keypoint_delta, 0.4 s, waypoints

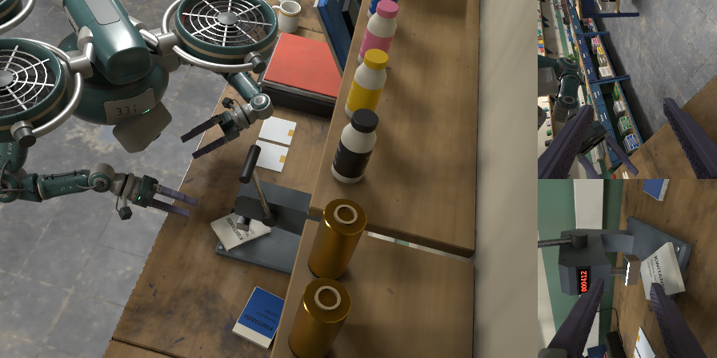R -79 1201 837, 93 36 -6, -36 93 7, 52. L -89 1199 1044, -83 37 -41, 33 93 17, 80. Camera 1366, 8 78 62, 99 -11 0

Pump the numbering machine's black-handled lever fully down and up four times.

R513348453490550502464536511 L500500500500500500500500500
